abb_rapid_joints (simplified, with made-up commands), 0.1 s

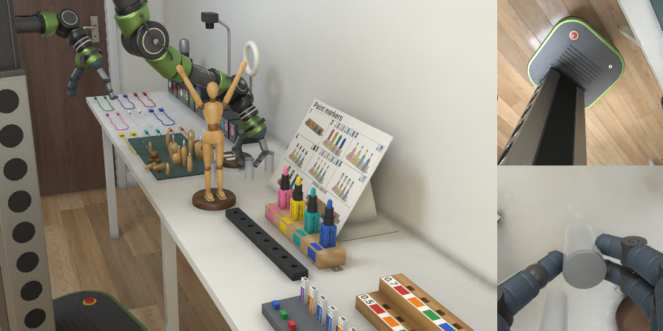R joints 0 18 47 -41 -51 -99, 557 -274 59, -3 4 -100, -52 85 5, 22, tips 0 -19 145, 12 20 146, -12 20 146. L joints -2 -43 132 34 -67 119, 236 160 243, 0 0 -100, 57 -82 0, 126, tips 0 75 145, 12 -74 147, -12 -74 147. Torso joints 828. Base. Camera -569 -1673 697, 59 73 -34, 78 -62 1
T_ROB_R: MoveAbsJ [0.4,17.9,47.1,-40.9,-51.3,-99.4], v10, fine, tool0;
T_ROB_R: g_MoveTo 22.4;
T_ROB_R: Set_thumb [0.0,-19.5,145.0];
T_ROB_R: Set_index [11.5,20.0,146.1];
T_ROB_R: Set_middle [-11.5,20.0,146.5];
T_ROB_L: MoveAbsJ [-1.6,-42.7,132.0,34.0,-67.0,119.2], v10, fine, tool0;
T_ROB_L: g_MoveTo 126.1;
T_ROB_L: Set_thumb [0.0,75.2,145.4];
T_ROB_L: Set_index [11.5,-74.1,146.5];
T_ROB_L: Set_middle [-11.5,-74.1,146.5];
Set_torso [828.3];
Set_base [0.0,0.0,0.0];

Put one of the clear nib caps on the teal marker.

T_ROB_R: MoveAbsJ [0.4,17.6,48.3,-40.6,-52.2,-100.2], v50, fine, tool0;
T_ROB_R: g_MoveTo 7.7;
T_ROB_R: Set_thumb [0.0,-12.4,142.9];
T_ROB_R: Set_index [11.5,14.5,144.7];
T_ROB_R: Set_middle [-11.5,13.2,144.5];
Set_base [-0.1,-0.1,0.0];
